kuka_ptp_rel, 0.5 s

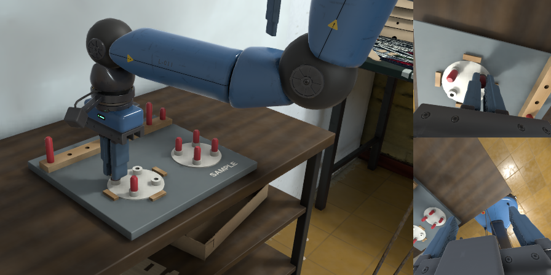R joints -34 34 81 0 -114 34, 522 80 241, 0 1 -100, 0 -100 -1, 94. L joints 43 7 85 0 -92 -103, 374 487 49, 1 0 -100, 86 50 1, 11. Torso joints 833. Base. Camera -366 614 493, 83 -33 -45, -34 -94 5

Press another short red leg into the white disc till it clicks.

R: PTP_REL {A1 0.14, A2 -0.72, A3 1.69, A4 0.07, A5 -0.73, A6 -0.12}
L: PTP_REL {A1 -0.07, A2 -0.91, A3 3.95, A4 -0.03, A5 -2.79, A6 0.08}
L: GRIP(0.5)
